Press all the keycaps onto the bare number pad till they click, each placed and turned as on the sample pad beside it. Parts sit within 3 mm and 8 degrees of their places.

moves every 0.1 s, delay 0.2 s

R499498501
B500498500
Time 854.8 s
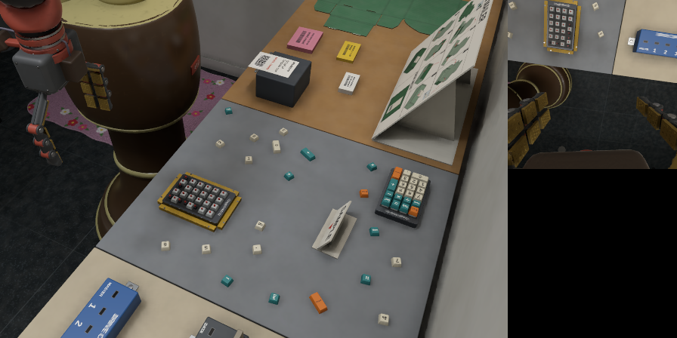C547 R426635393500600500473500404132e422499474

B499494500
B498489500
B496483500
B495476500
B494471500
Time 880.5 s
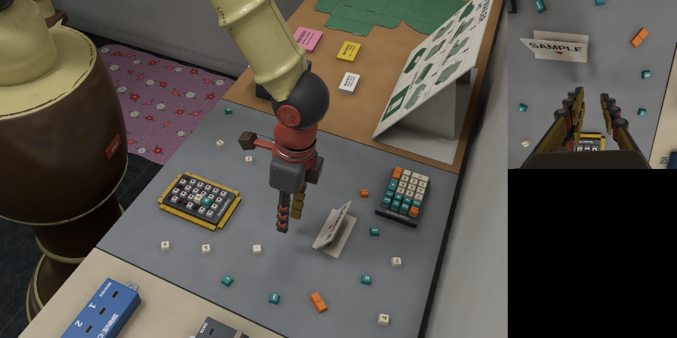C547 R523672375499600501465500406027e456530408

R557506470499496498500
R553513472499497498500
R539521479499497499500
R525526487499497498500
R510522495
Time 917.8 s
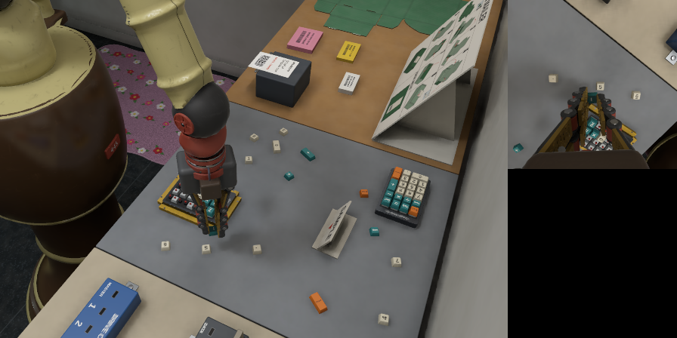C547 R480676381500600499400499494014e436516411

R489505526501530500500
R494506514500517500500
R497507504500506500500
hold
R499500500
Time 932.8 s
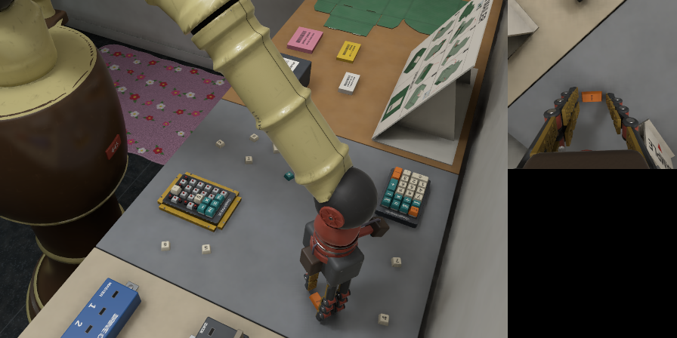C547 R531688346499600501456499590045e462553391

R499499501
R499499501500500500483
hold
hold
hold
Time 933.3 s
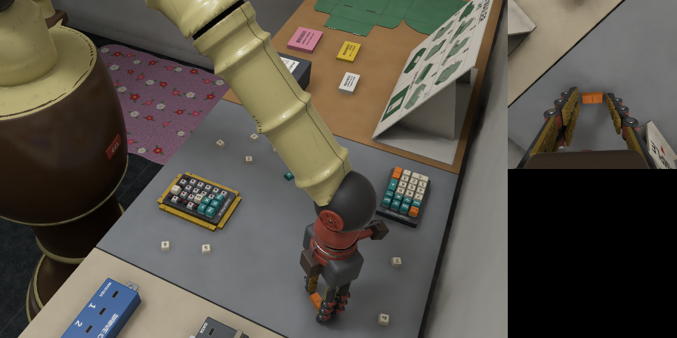C547 R531689346499600501456499590045e462553391

hold
hold
hold
hold
hold
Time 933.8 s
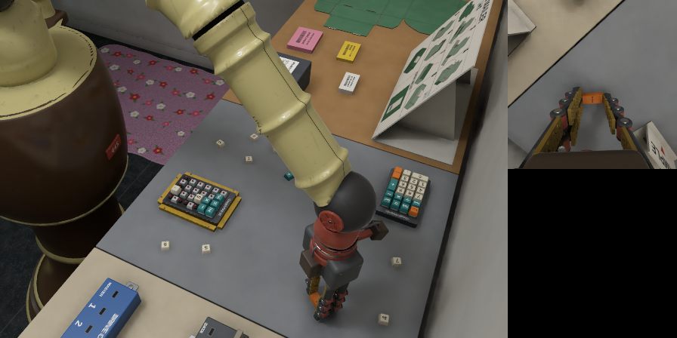C547 R530689346499600501456499590034e462553391

hold
R499493502499499499500
R498487503499496499500
R493480506500485500500
R487476510500473501500
R481476516500464500500
R475479521501459500500
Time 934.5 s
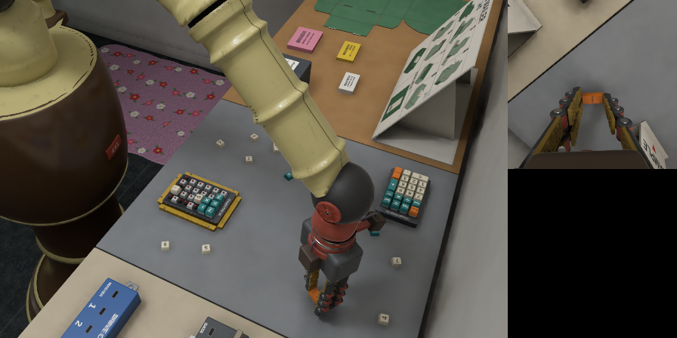C547 R529684347500600500442500581034e459546393

R471484523501457501500
R471487523500457501500
R470491524500457501500
R469492524501457501500
R469494524501457501500
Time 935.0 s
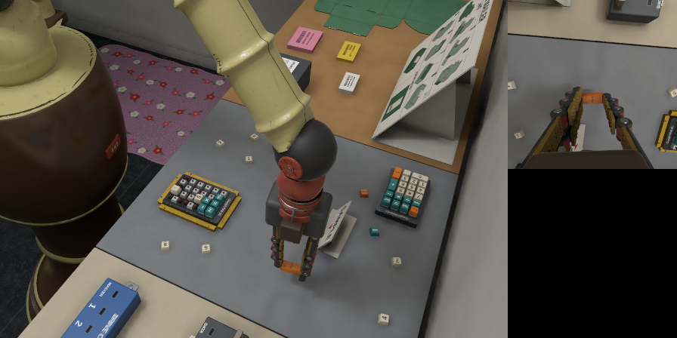C547 R515675359501600499401501517034e451530400

R469496524500457501500
R469497524500457501500
R469498524501456500500
R469498524501456500500
R469498524500457501500
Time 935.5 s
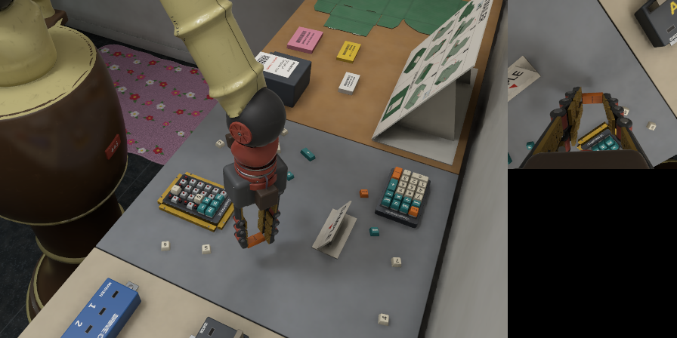C547 R498673372500600499421500439034e442520407

R469498525500457501500
R469499525501457500500
R468500524501457500500
R469500523500456500500
R469501524500456501500
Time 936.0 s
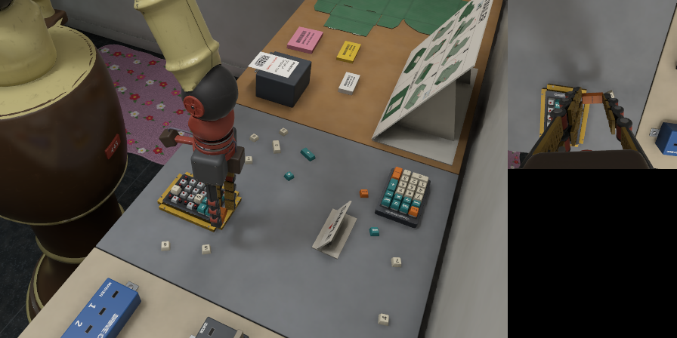C547 R482673385501600500491500400034e435514413

R470502524500457501500
R469504524501457500500
R470506522501458500500
R476508518501462500500
R484509512500468500500
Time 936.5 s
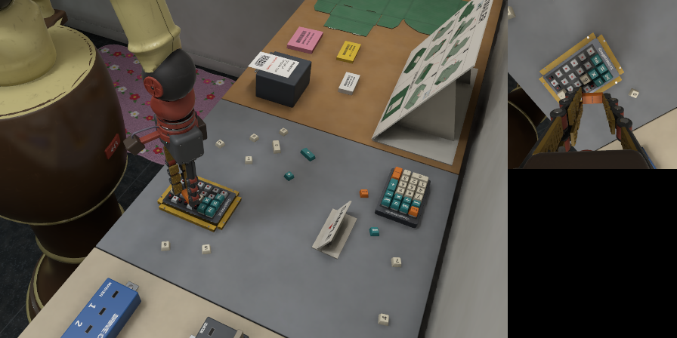C547 R467675397501600500561499421034e430510418

R491509507500481501500
R496507502
hold
hold
hold
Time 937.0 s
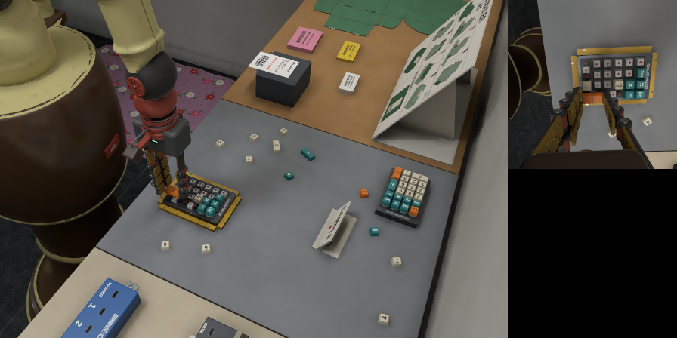C547 R460681403500600500590500457034e430513418

hold
hold
hold
R500500499
hold
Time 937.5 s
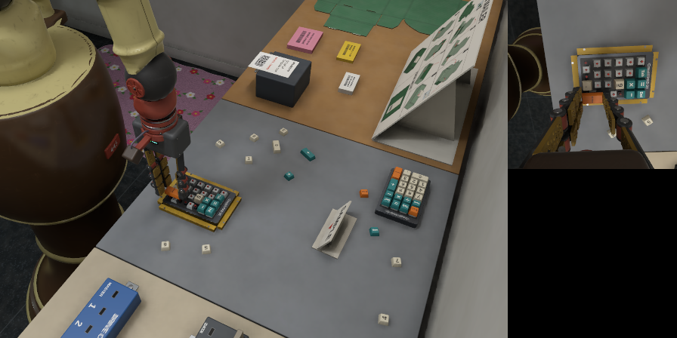C547 R459681403500600500590500456034e430512418

hold
hold
R498501500500499499500
R499504500
R499505500
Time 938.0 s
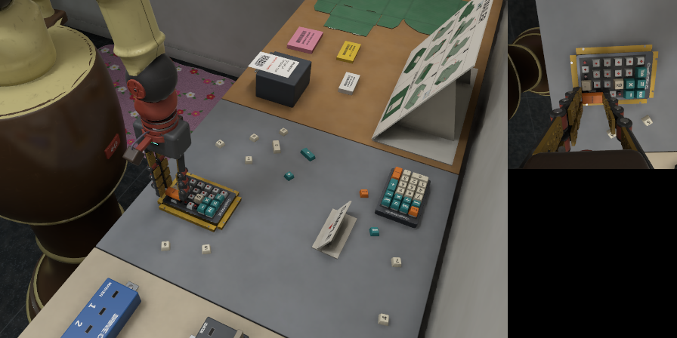C547 R459681402500600500590500457034e431513418

R499505500
R499505500
R499504500
R499504500
R498507500
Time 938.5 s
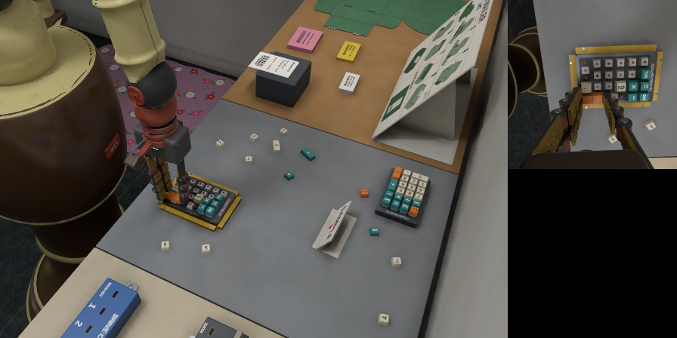C547 R459684402500600500590500457034e432515417

hold
R498507500
R498507500500500501500
R498507500500500501512
R499503500
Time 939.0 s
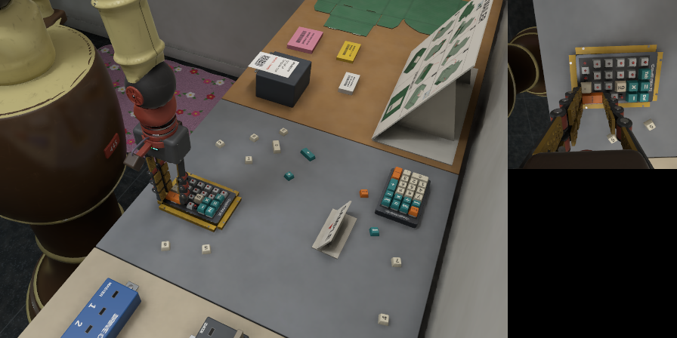C547 R459684402501600500590499457034e433516417

R499499500
hold
R499498500
hold
hold
